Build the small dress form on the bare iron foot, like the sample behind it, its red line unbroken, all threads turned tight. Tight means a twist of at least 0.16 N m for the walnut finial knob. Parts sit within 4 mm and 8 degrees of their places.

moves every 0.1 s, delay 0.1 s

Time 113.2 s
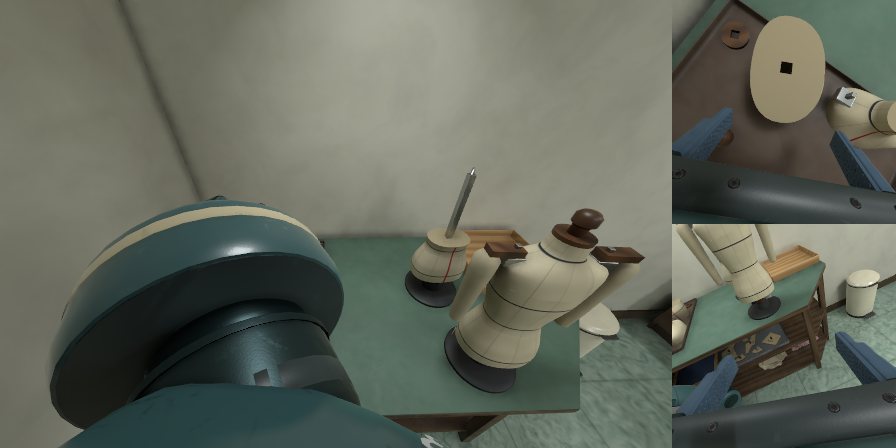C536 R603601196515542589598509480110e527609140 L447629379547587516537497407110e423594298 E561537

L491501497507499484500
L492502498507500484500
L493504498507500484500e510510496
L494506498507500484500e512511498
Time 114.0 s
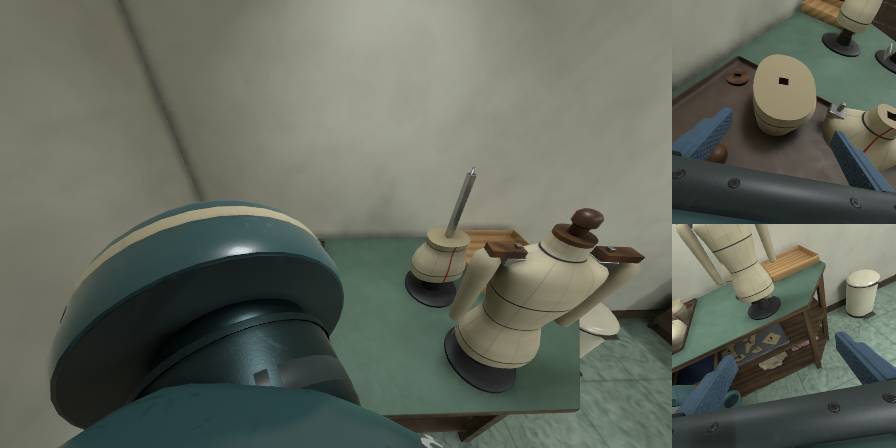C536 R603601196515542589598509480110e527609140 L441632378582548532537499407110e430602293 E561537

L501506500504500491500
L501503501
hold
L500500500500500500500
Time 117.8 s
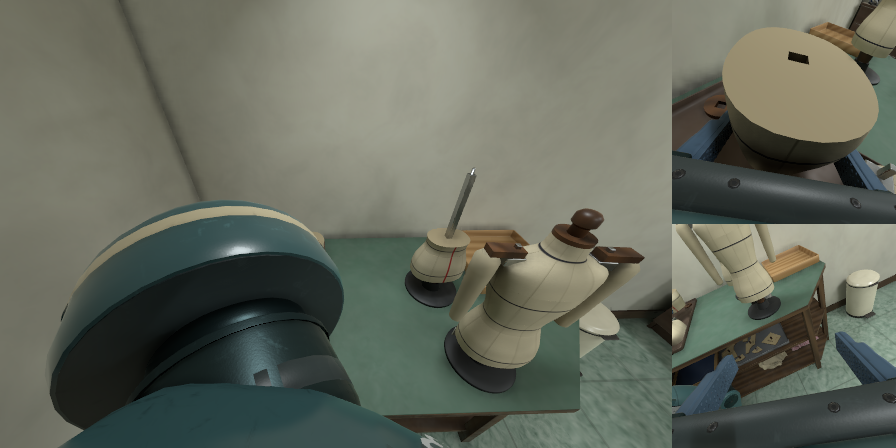C536 R603601196515542589598509480110e527609140 L469641390583537542545500411100e448611297 E561537

L539466513500501499500e511502507
L541468512500502500500e511501510
L542468512500503500500e512501513
L543469511e512500515
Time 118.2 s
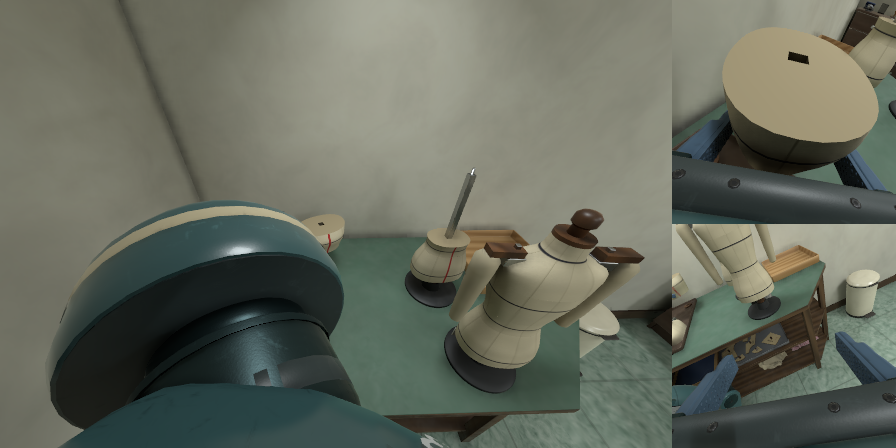C536 R603601196515542589598509480110e527608140 L487627396584538539543499410100e453612300 E561537

L544470509500503499500e513498515
L544470508500503500500e514497517
L544471508500503500500e515496518
L544472507500504499500e516495520
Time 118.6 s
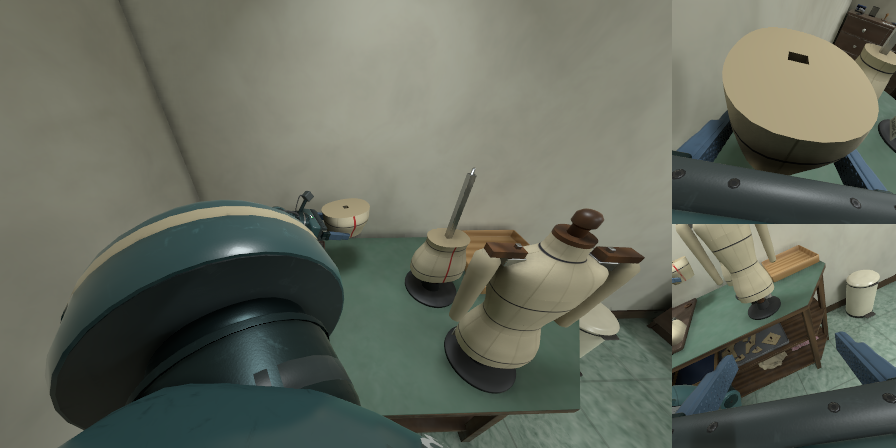C536 R603601196515542589598509480110e527608140 L507614400585538536539499408100e458611307 E561537

L545472506501504499500e517494521
L546472505501504500500e518493521
L546473504500504500500e519491522
L545473504500504500500e521489522
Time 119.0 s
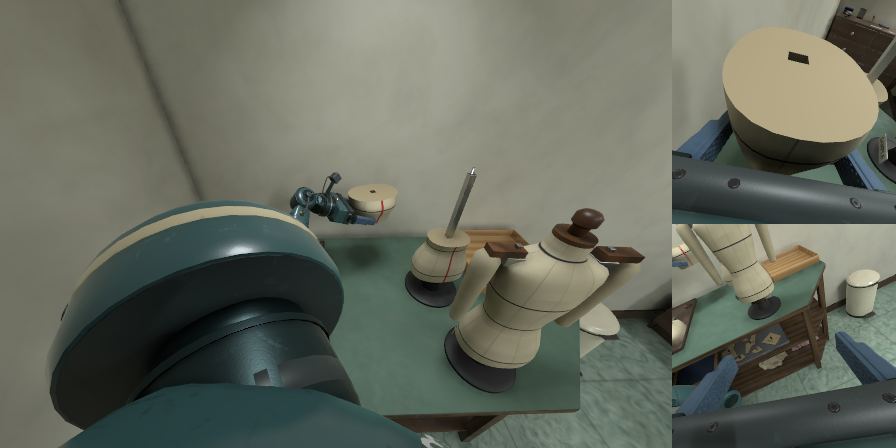C536 R603601196515542589598509480110e527608140 L527601403587538530533499406100e466608316 E561537

L546473503500504499500
L546473502500505499500
L546473502501506500500
L546473501501506499500e529481520
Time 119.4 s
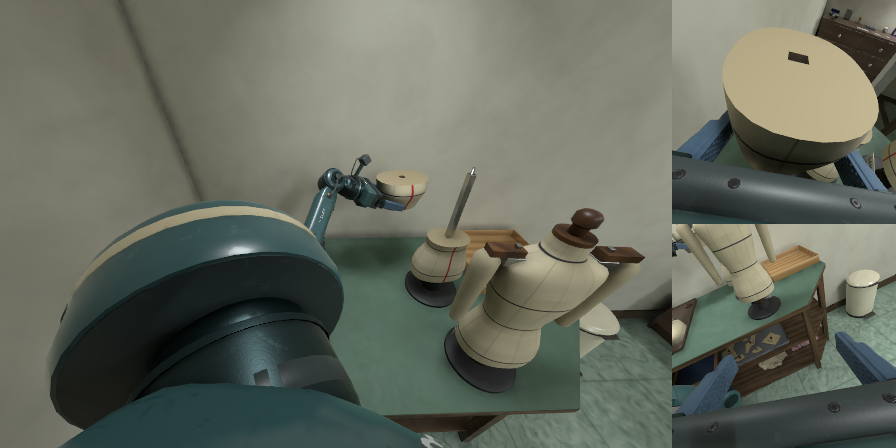C536 R603601196515542589598509480110e527608140 L548589405589538524526499403100e475603327 E561537

L547474500500506499500e532480518
L548475498500507499500e532478517
L546474498501508499500e531475516
L544475497501507499500e531474513
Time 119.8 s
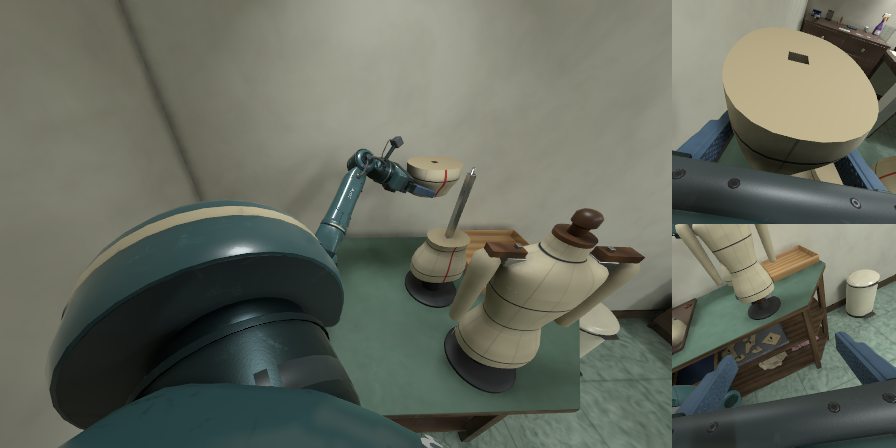C536 R603601196515542589598509480110e527609140 L569578405592538514516499401100e488593335 E561537

L536479497500505499500
L527484497
L514491498
L504497499
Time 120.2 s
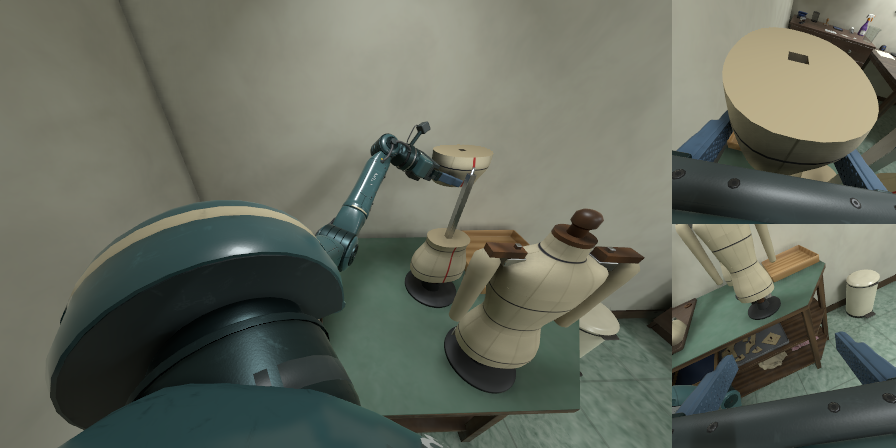C536 R603601196515542589598509480110e527609140 L584570404592537509510500400100e499584340 E561537

hold
hold
L500485500
L500469500
L499459500
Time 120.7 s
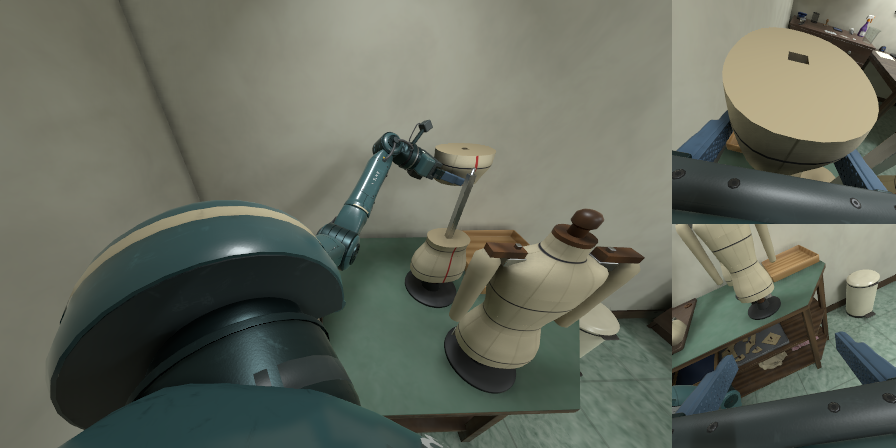C536 R603601196515542589598509480110e527609140 L584567403593537509510499400100e500582340 E561537

L499457497e509479509
L497459490e507486505
L496466480e502496501
L493481468501501499500e497512495
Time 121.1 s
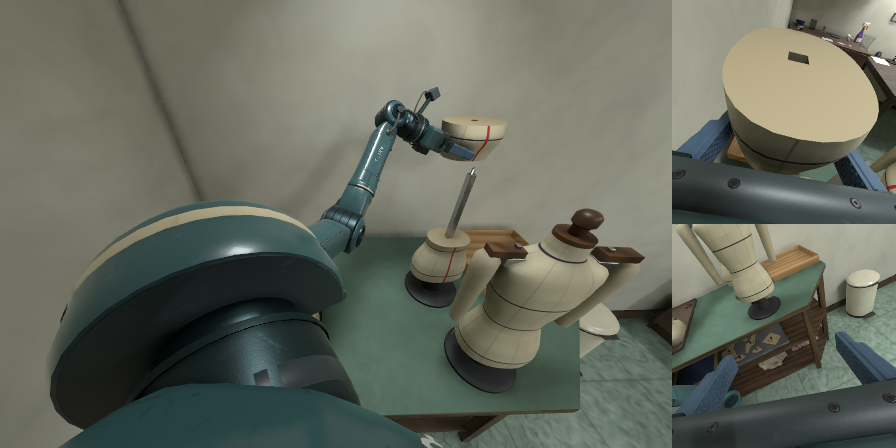C536 R603601196515542589598509480110e527609140 L583549402592537509510500400100e503574344 E561537

L491496459
L492504459500501499500
L493504464
L494504472
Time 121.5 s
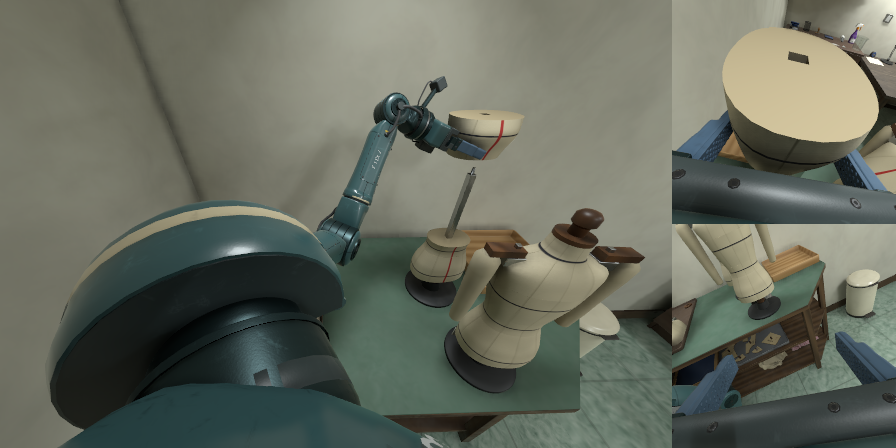C536 R603601196515542589598509480110e527608140 L580545386593536509509501400100e500582341 E561537

L496505479
L498509488e498512492
L499512496e499510492
L500513499
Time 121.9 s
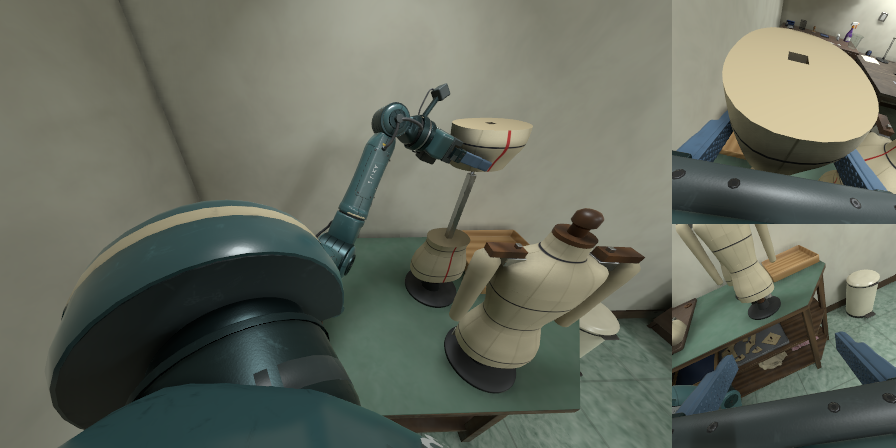C536 R603601196515542589598509480110e527608140 L578548376593536508509500400100e498588337 E561537

L500512500
L500512500
L500511500
hold
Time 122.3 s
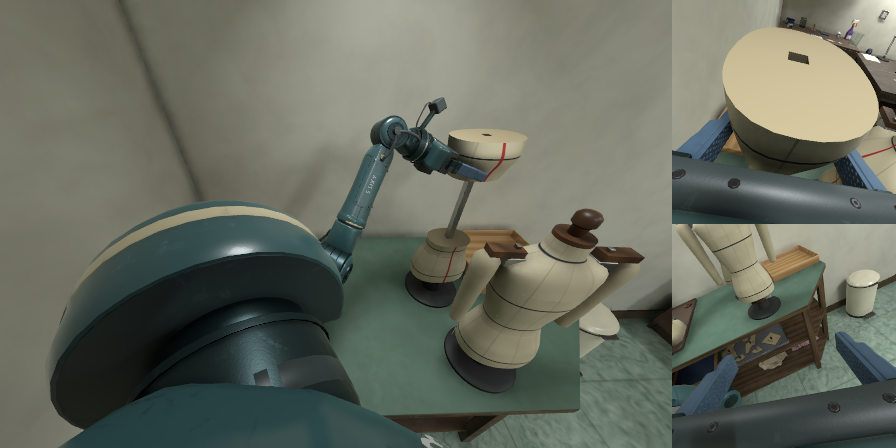C536 R603601196515542589598509480110e527609140 L578553376593536508508500400100e497592335 E561537

L500501500
hold
hold
L500516500
L500533500
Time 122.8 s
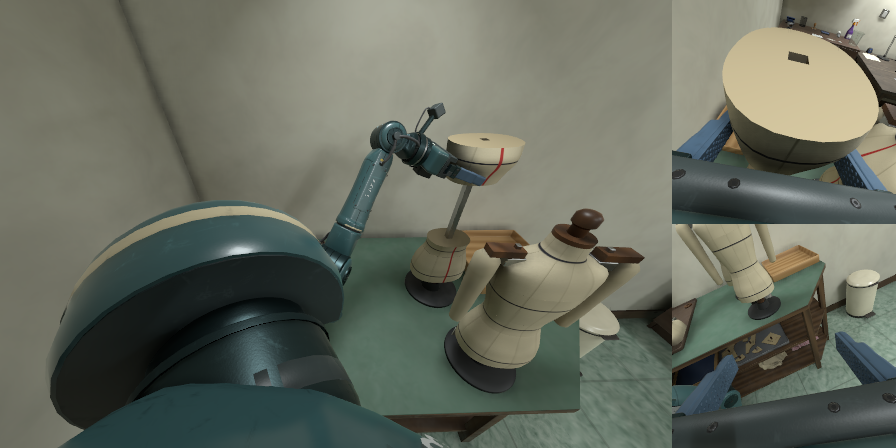C536 R603601196515542589598509480110e527609140 L578555376593536508508500400100e496593334 E561537

L500541500e491522480
L500542500e492521479
L500544500e490519480
L500544500e489516481
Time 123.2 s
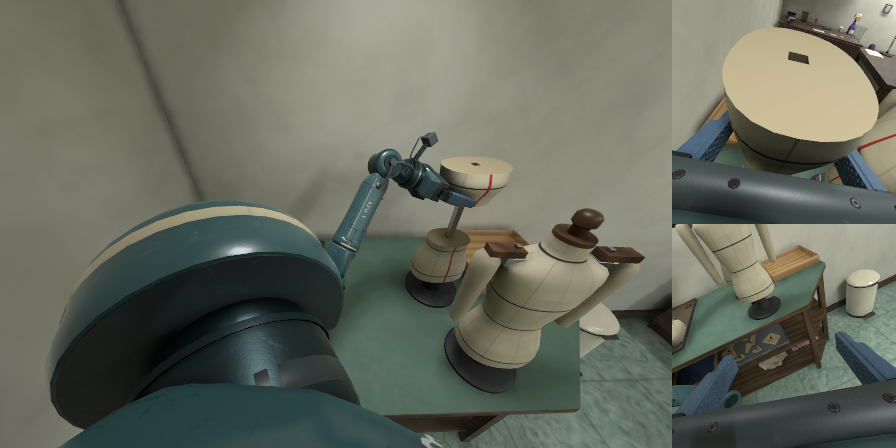C536 R603601196515542589598509480110e527609140 L578572376593536508509500400099e492601326 E561537

L500544500e490514481
L500543500e492513482
L500537499
L500529500500499500500
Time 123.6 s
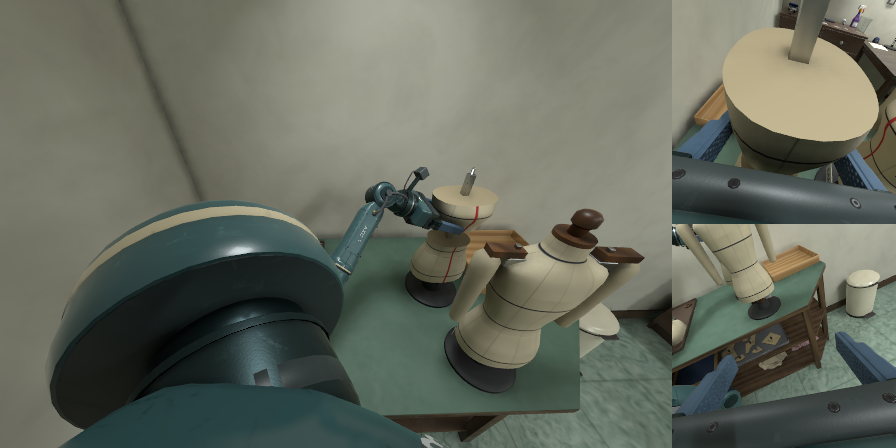C536 R603601196515542589598509480110e527609140 L578592376593536508509500400099e488608318 E561537

L500520500
L500514499
L500507500
hold
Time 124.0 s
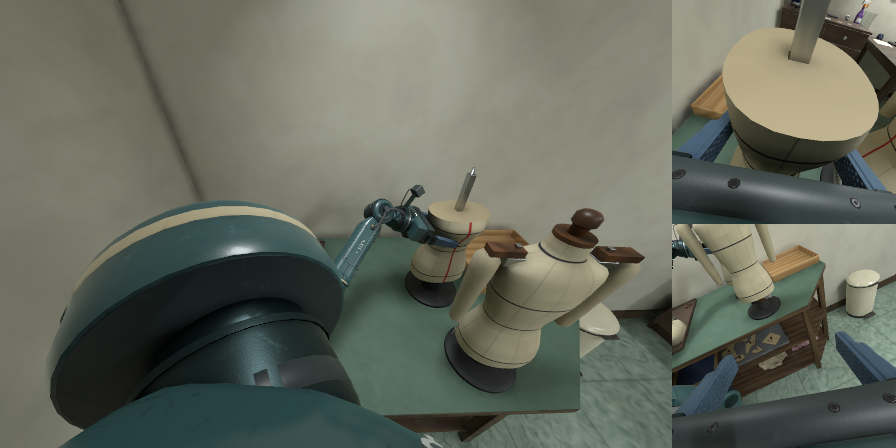C536 R603601196515542589598509480110e527608140 L578602376593536509509500400099e486610315 E561537

hold
L500501499500500500511
hold
hold
hold
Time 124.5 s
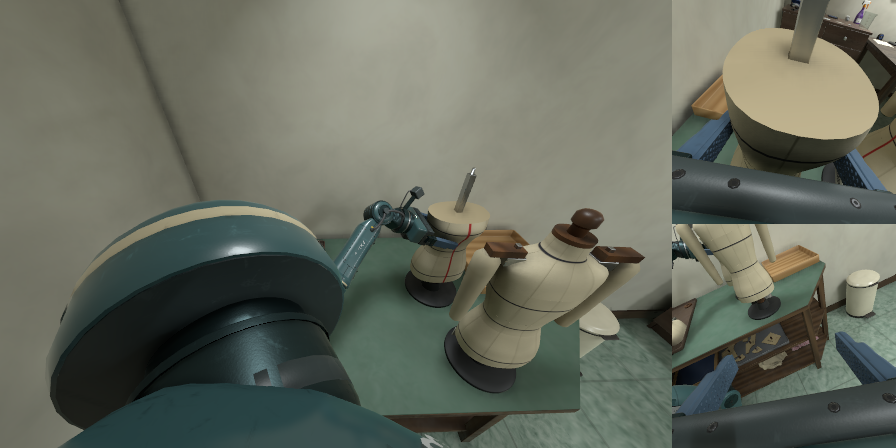C536 R603601196515542589598509480110e527609140 L578602376593535509510501400099e486610314 E561537

hold
hold
hold
hold
hold
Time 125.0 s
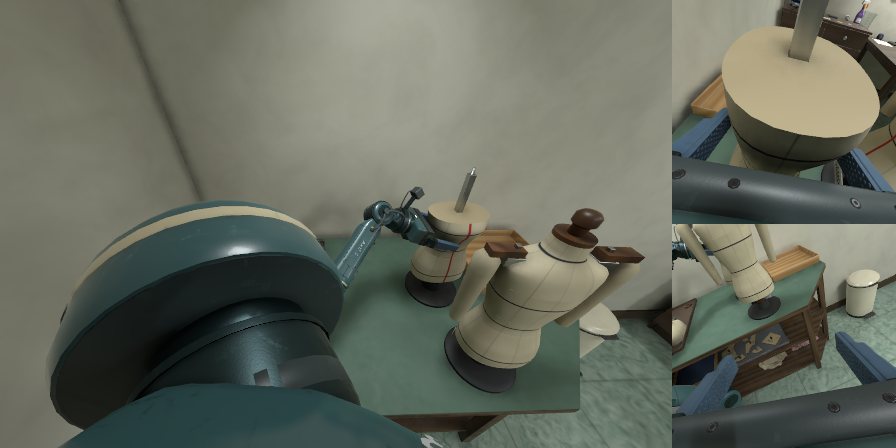C536 R603601196515542589598509480110e527608140 L578602376593535509509501400110e486610314 E561537

L486492499
L472484498
L464480498e480501500
L463480497e480501499
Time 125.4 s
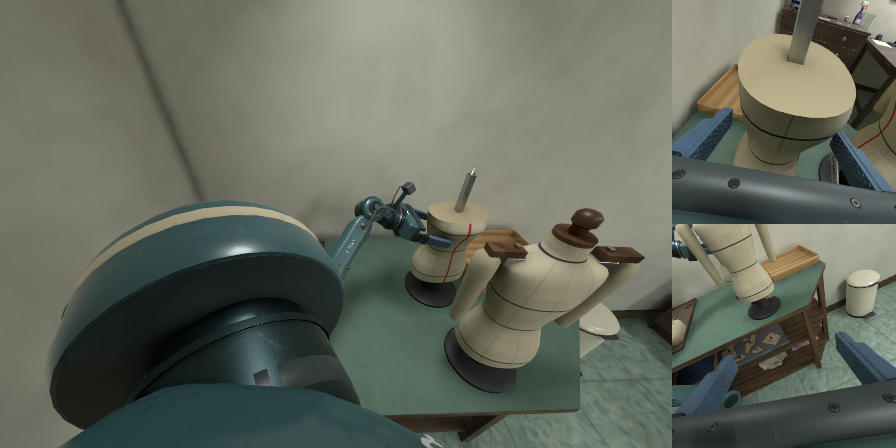C536 R603601196515542589598509480110e527609140 L570598375593535509510501400110e482610314 E561537

L465485497504500502500e478501498
L468491497509499503500
L471498497513498504500
L474504497516498506466
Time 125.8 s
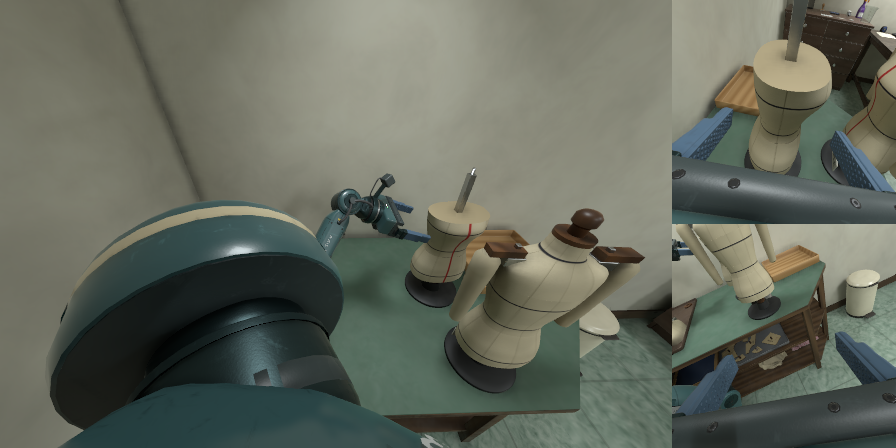C536 R603601196515542589598509480110e527609140 L555592373592537514511510401110e472611313 E561537

L472507496517499507500
L468508495517500508500e473502483
L464510494516502509500e471500481
L460512492515503509500e468497479
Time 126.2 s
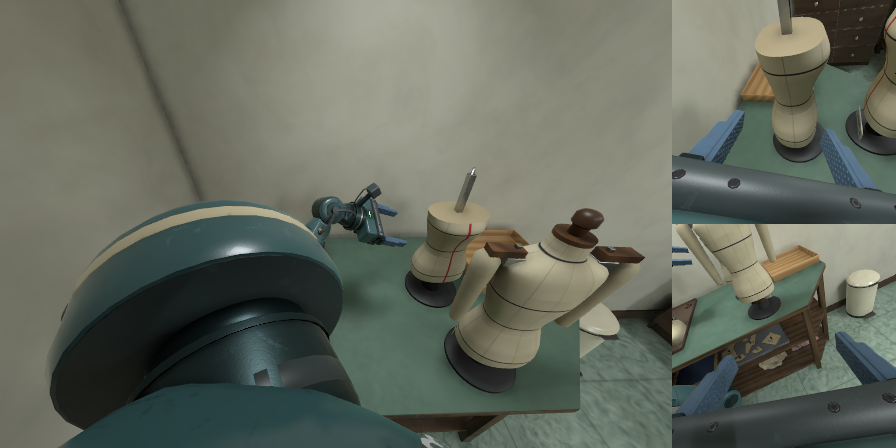C536 R603601196515542589598509480110e527608140 L541595371587542525509537407082e460612306 E561537

L457513491514505510500e465495478
L455514490513506511500e466492478
L455515489512508512500e467490479
L456516489510510512500
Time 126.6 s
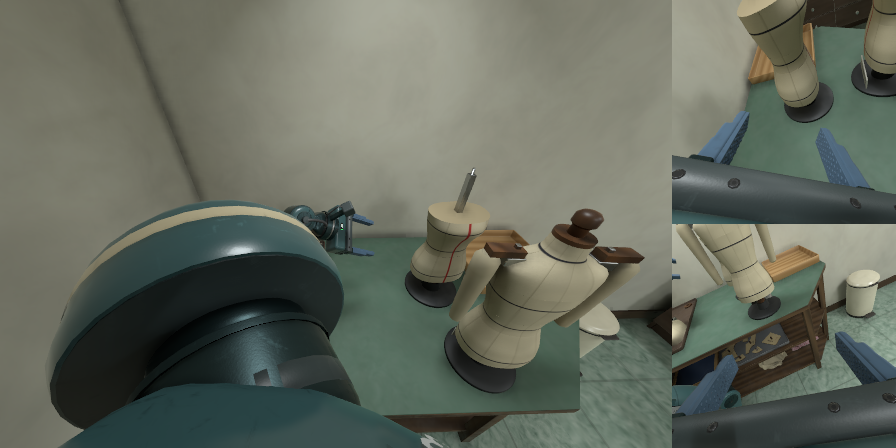C536 R603601196515542589598509480110e527609140 L522601367582550529494556417076e445610296 E561537

L459517489508511512500
L461517489506512513500
L464516489504513513500
L468514490503513513500
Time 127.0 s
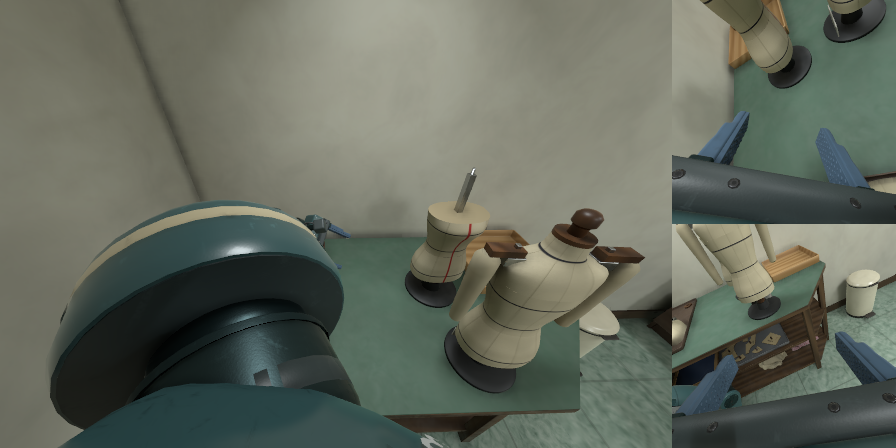C536 R603601196515542589598509480110e527609140 L504609362575562521469562428076e432604289 E561537

L471514491502513513500
L474513491501514512500
L478512492500515512500e488486509
L480512492499514512500e491487512
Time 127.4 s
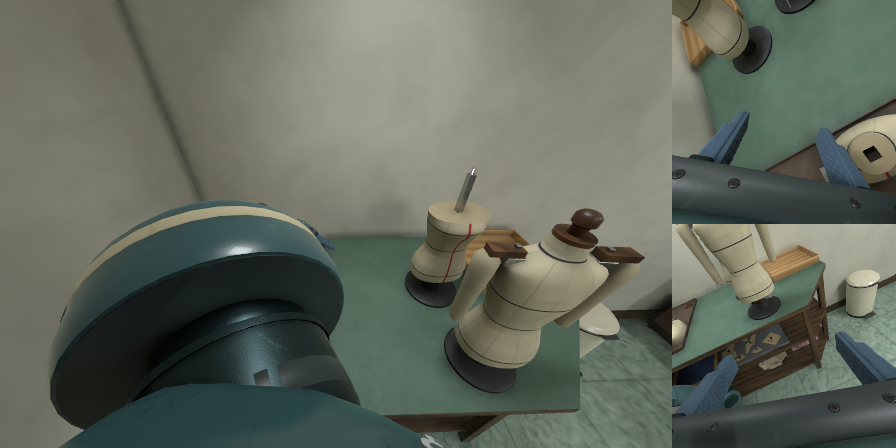C536 R603601196515542589598509480110e527609140 L491615357565575508444555439076e423596289 E561537

L482510493498514512500
L484509493497514512500
L486509493496514512500
L488508494496514512500
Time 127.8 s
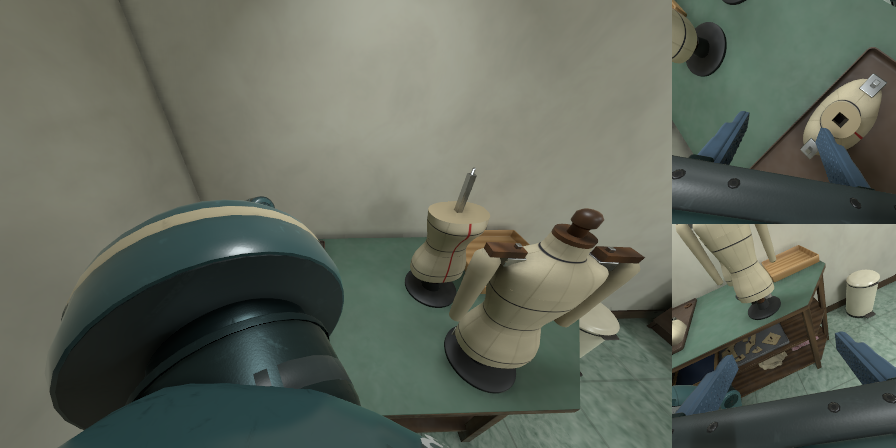C536 R603601196515542589598509480110e527609140 L484619354550586492423541452076e419590295 E561537

L489507495496514512500
L490506495496514511500
L491506495495514511500
L492505496495514511500
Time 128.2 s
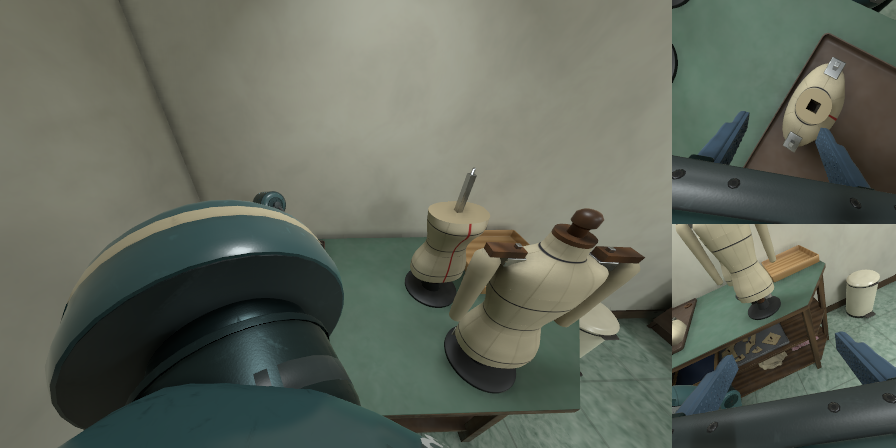C536 R603601196515542589598509480110e527609140 L479622352531592478408524469076e416583304 E561537

L493504496495514511500
L494504496494513511500
L495504497495511509500
L497503498496509506500
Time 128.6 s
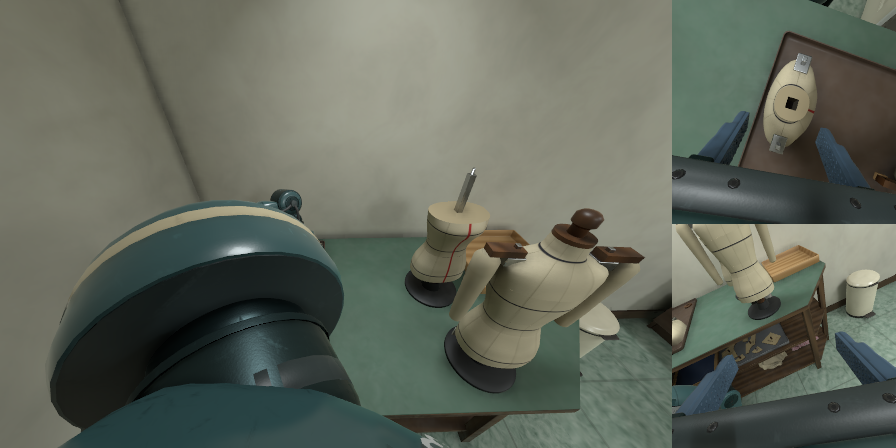C536 R603601196515542589598509480110e527609140 L476624350510593465401506487076e417576314 E561537

L498502498498505503500
hold
hold
hold
